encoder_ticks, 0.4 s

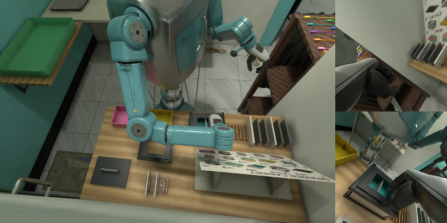R joints 28 34 -34 91 80 -92 -87, 366 -184 123, 0 4 -100, -45 89 4, 22, tips 15 28 125, 21 65 126, 4 66 125. L joints 12 12 -35 132 -19 -106 41, 391 152 227, 8 7 -99, -96 -25 -9, 16, tips 15 -31 124, 21 -62 125, 4 -62 125. Torso joints 419. Base. Camera 420 -530 878, -32 36 -88, 81 58 -6
2369,2431,1658,3079,2959,1007,1060,22,15,28,125,21,65,126,4,66,125,2185,2185,1653,3555,1828,844,2517,16,15,-31,124,21,-62,125,4,-62,125,419,0,0,2048

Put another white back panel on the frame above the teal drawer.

2341,2405,1712,3090,2940,1112,1182,11,16,33,123,21,59,124,4,63,125,2185,2185,1653,3555,1828,844,2517,16,15,-31,124,21,-62,125,4,-63,125,419,0,0,2048
